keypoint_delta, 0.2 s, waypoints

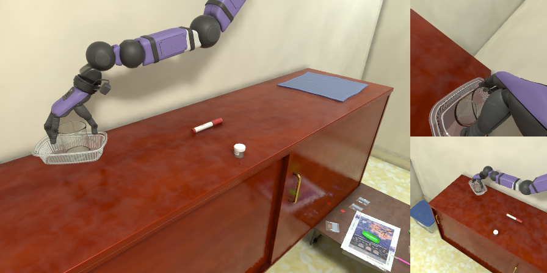R -370 383 705, -1 100 6, -87 2 -49, 93, tips 15 -7 122, 22 102 119, 3 103 123, -13 103 119, -28 100 99. Base. Camera 458, 0 48 88, 100 0 0

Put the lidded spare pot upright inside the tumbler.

R500500500t500499500i500500500m500501500r500500500l501498501 B500500500
